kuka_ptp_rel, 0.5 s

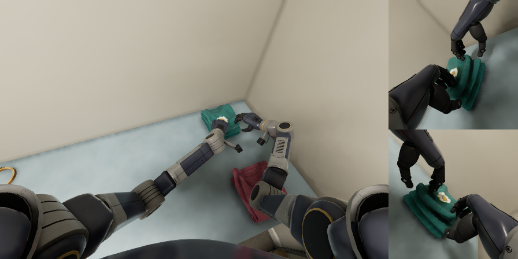R joints 18 24 12 64 55 -70 -83, 581 -258 82, 32 24 -92, 69 61 40, 42, tips 15 20 124, 21 76 124, 4 77 125, -13 74 122, -28 75 109. L joints -32 27 -20 65 -29 -46 39, 538 -141 84, 33 -2 -94, -86 40 -31, 39, tips 15 -20 124, 21 -74 125, 4 -73 125, -12 -74 122, -28 -76 109. Torso joints 681. Base. Head 0 55. Camera 106 -2 731, 57 0 -82, 0 -100 0

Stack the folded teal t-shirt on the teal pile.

R: PTP_REL {A1 1.61, A2 2.30, A3 -1.74, A4 10.12, A5 -7.51, A6 -11.09, A7 14.26}
R: GRIP(38.0)
R: SET_index({index_x 0.5, index_y -2.8, index_z 0.3})
R: SET_middle({middle_x -0.2, middle_y -2.1, middle_z -0.3})
L: PTP_REL {A1 4.42, A2 -3.77, A3 1.68, A4 17.85, A5 16.48, A6 -11.29, A7 -14.78}
